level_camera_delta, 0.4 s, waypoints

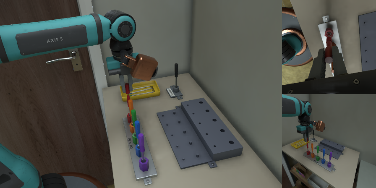R -84 427 681, 0 100 0, 98 0 20, 14. Camera 597, -4 56 83, 100 8 0

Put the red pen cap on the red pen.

R500523501500500500495
